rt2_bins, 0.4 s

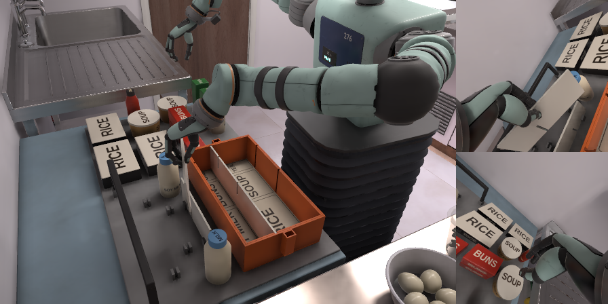R 461 -283 250, 0 0 -100, 100 -9 0, 19, tips 13 24 105, 18 55 105, 3 55 105. L 565 155 194, 2 0 -100, -97 24 -2, 0, tips 13 -34 103, 18 -44 105, 4 -44 104. Base. Camera 678 752 649, -27 -76 -59, -94 33 0

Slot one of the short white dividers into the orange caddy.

0 128 128 128 128 128 128 193 128 128 128 128 128 128 128 128 128 86 92 131 126 123 29 255 128 128 128 128 128 128 128 128 128 128 128 128
